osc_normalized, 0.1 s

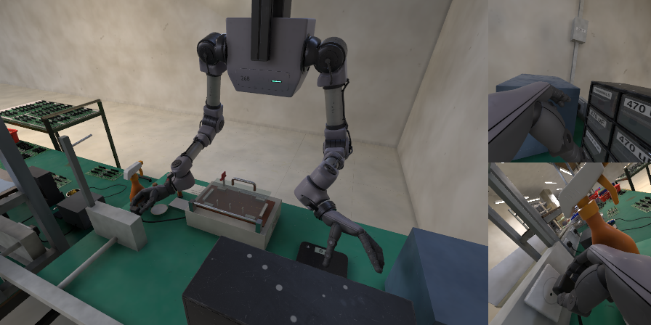R 446 -370 90, 95 4 -31, 2 -100 -7, 29, tips 17 25 124, 22 69 125, 5 68 124, -12 43 56, -28 40 51. L 499 396 228, 75 23 -61, 0 -94 -35, 96, tips 15 12 123, 26 -105 124, 5 -106 125, -16 -106 122, -40 -102 103. Base. Camera 954 299 743, -79 -33 -51, -39 92 1

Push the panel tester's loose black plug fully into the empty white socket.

[0.003, -0.003, -0.001, -0.024, -0.024, -0.004, 0.70, 0.000, 0.000, 0.000, 0.000, 0.000, 0.000, 0.000, 0.000, 0.000, 0.000, 0.000, 0.000, 0.000, 0.000, 0.000, 0.000, 0.000, 0.000, 0.000, 0.000, 0.000, -1.00, 0.000, 0.000, 0.000, 0.000, 0.000, 0.000, 0.000, 0.000, 0.000, 0.000, 0.000, 0.000, 0.000, 0.000, 0.000, 0.000, 0.000, 0.000]
